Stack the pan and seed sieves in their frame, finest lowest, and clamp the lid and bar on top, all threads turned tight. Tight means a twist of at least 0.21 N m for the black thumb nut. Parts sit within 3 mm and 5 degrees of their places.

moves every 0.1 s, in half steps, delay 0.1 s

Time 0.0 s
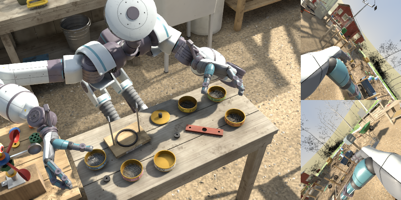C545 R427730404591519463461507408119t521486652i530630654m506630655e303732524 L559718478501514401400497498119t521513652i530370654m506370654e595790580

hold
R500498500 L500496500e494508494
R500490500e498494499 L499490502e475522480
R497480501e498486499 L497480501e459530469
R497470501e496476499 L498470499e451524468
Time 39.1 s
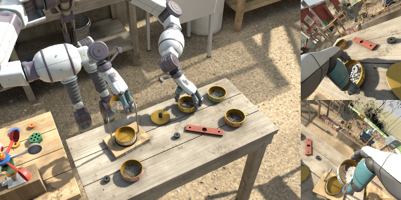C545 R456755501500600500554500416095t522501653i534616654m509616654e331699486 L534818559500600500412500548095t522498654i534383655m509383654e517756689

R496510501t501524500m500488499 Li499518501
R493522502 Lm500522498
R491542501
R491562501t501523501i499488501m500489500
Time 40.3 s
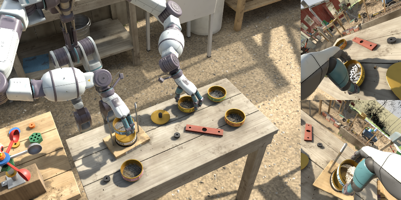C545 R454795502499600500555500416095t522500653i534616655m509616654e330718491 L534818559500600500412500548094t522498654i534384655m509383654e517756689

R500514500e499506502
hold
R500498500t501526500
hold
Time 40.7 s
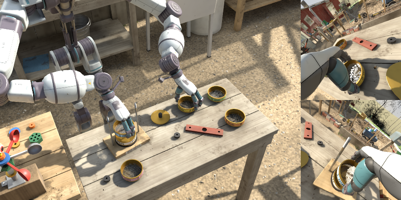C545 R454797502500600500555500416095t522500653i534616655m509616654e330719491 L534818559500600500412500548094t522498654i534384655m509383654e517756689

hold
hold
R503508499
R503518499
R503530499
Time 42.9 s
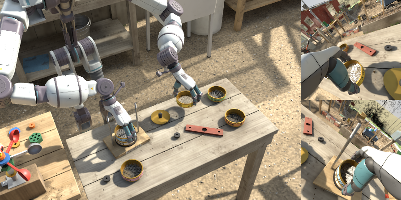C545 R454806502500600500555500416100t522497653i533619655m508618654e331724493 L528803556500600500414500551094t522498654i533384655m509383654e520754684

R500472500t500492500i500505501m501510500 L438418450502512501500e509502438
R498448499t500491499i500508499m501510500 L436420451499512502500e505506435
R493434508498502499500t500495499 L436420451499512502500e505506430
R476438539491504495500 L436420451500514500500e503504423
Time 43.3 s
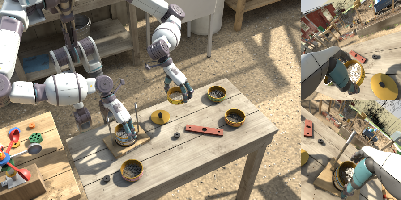C545 R454799502500600500554500416119t522488652i534627655m509629654e330720491 L515786546500600500419500558094t522498654i533384655m509383654e521755671

R455458570484506491500 L436416451500514500500e500500418
R440486592478508489500 L435422453502512501500e499498414
R433496595474510488500 L434420450500512500500
R425502586471510487500e490548520 L432426448500514500500
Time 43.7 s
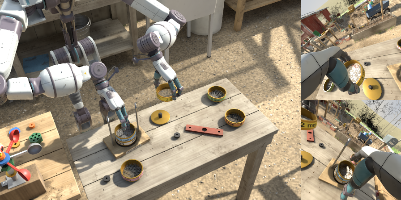C545 R445791516507599487550485415119t521486652i533626655m509631654e326724493 L502769536500600500425500566094t522498654i533384655m509383654e521754653

R417502564469510486500e481544519 L427436446501514503500
R411498525469512486500e459528517 L422442442502514501500
R407498488469512484500e435512515 L414454440500514500500
R412496452471512485500e419490513 L410464439500514500500
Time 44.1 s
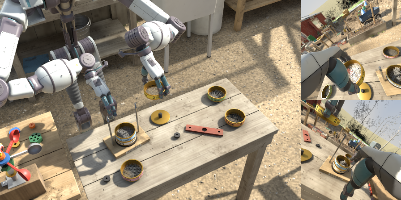C545 R429790525515592465540462417119t522486652i533626655m509631654e318730497 L487756525500600500432500573094t522498654i533384655m509383654e517754632

R418498433473510487500e412478513 L408478438500514500500
R429498430476508490500e419474513 L406492440500514500500
R441498440480508492500e431478512 L408502440499514502500
R459498456485506493500e453484511 L414510446499512502500
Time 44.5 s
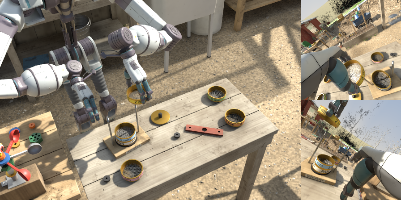C545 R413789511520583447531444423119t522486652i533626655m509631654e301725499 L467753512500600501440500580094t522498654i533384655m509383654e509754614

R475500471490504497500e471490506 L428510455498510499500
R487502488496502499500e487496502 L447510469
L469508480500504500500
R502498501 L486500490
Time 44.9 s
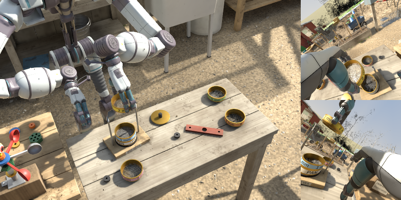C545 R408789506521579442527439426119t522486652i533626655m509631654e297724500 L454755504501600500444500583094t522498654i533384655m509383654e502754605

hold
hold
hold
L499512504
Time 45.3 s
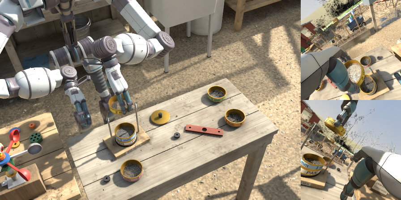C545 R408788506521579442527438426119t522486652i533626655m509631654e297724500 L453755503500600500445500583094t522498654i533384655m509383654e502754605

L498526506
L498552506
L500574506e499528537
L501596504e499534546
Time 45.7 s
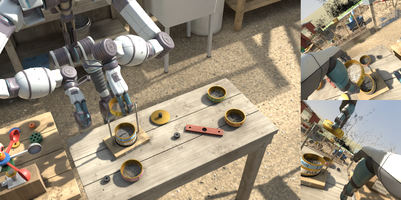C545 R408788506521579442527438426119t522486652i533626655m509631654e297724500 L452760504500600500445500583094t522498654i533384655m509383654e501757608

L501604503e496536547
L499600502e491534543
L500588500e493528537
L500562500
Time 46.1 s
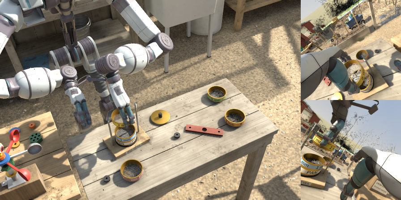C545 R408788506521579442527438426119t522486652i533626655m509631654e297724500 L452783504500600501445500583094t522498654i533384655m509383654e500765618

L499540502
L500516500
L500504500
hold
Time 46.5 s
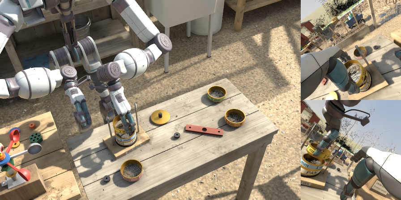C545 R408788506521579442527438426119t522486652i533626655m509631654e297724500 L453790504500600500445500583094t522498654i533384655m509383654e499767620

hold
L499508497
L499518496
L499528496
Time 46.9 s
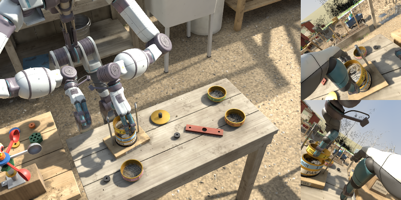C545 R408788506521579442527439426119t522486652i533626655m509631654e297724500 L452792504500600500445500583094t522498654i533384655m509383654e498767621

L501532498
L500530500
L500524500
L500514500
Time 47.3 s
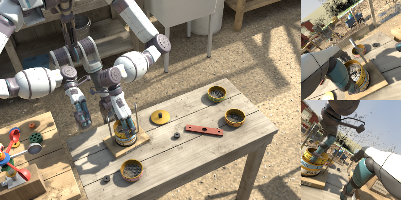C545 R408788506521579442527439426119t522486652i533626655m509631654e297724500 L452798504500600500445500583094t522498654i533384655m509383654e497769622

L500512500
hold
hold
hold
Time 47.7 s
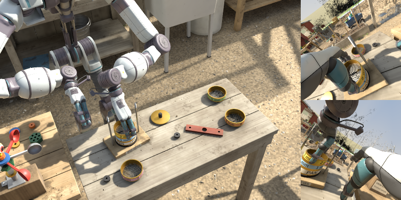C545 R408788506521579442527439426119t522486652i533626655m509631654e297724500 L452798503500600500445500583094t522498654i533384655m509383654e497770623

hold
L500504500t500481501i499509501m500511500
L500502500t500499500i500500501m500501500
Lt500501500i500499500m500499500
L500500500
Lt500500501i500499500m500499500
L500494500t500500501
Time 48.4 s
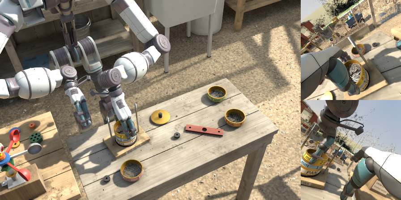C545 R408788506521579442527439426119t522486652i533626655m509631654e297724500 L452798503500600500445500583100t522501654i534382655m508381654e497770623

L500486500t500504500i500495500m500495500e508492494
R501500498t500502501i500502499m500498500 L500472500t500505499
R505500491502498501500 L503448499t500508499i500494499m500494500
R513500479505494504500m500498500 L508430494500498500500t500508498i500494498m500494500
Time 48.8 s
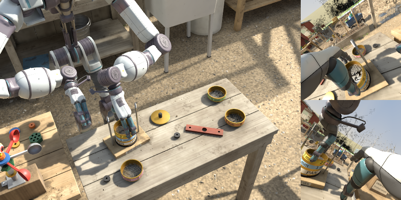C545 R409788505521579443528439426118t522488652i533623656m509629654e297723500 L452793504500600500445500583110t522506653i534376655m508376654e498768621

R525500460508490507500 L540438479500492500500t500505499
R539502441514486510500e493452487 L572462464500484500500i500497499m501498500e516470476
R555506425519480514500e500442481 L598484455500478500500i500500501e517472480
R566506416521476515500e506438479 L605494453500476500500e514476481
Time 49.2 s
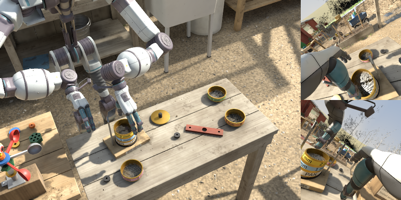C545 R416789494520585452539448424117t522488652i533622656m509628654e296715497 L465783497500600500437500577119t522512652i534371654m509372654e501762616

R570512415522476515500e517446478 L607504464500474500500e512484489
R573512418522476515500e530452478 L609504479500472500500e513486498
R578516424522476515500e545458476 L610506504498472499500e520490517
R581520427522476515500e558462476 L604512528498472499500e523496534
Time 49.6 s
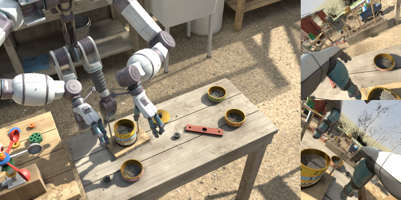C545 R431793478516594469557465425117t522488652i533622656m509628654e303705493 L487784492499600500423499564118t522512652i534374655m509372654e504759615

R584524430522476515500e573464474 L597516553499472497500e526502552
R586526432522476515500e587462475 L590516568499474497500e527506563
R587530437522476515500e601462477 L583518578501474498500e527506569
R586530439521476515500e615462481 L578520580500476500500e524504570
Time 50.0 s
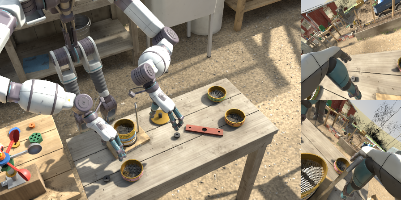C545 R448799465508599487572485432117t522488652i533622656m509628654e321698487 L506788505500600500412500548118t522512652i534374655m509372654e510760628

R580526443519480514500e615460487 L576516580500476500500e524502572
R567522452515484511500e609464494 L577518582500476500500e522502572
R548516467510488507500 L577518582502476501500e521498569
R529508480505492504500 L578516580502476501500e519496569
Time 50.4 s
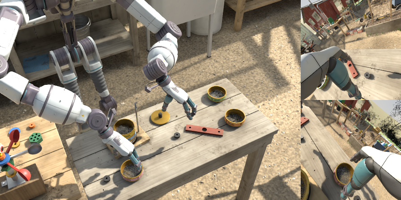C545 R461804456501600498580498440117t522488652i533622656m509628654e338691486 L520791519500600499406500534118t522512652i534374655m509372654e513760639

R511502491 L576516580501476498500e517494566
L575518582501476498500e515494567
L576518580501476498500e515490565
R500500500 L578516580500476500500
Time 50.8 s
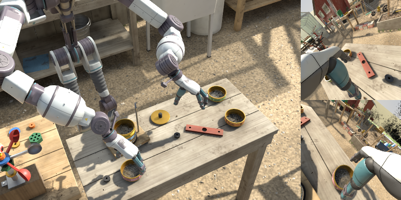C545 R463804454500600500582500442117t522488652i533622656m509628654e345689486 L538795538500600500401500515118t522512652i534374655m509372654e518759657

L578518580502476501500
L578518580502476501500
L578518580501476498500e510484557
L578518580501476498500e512480556
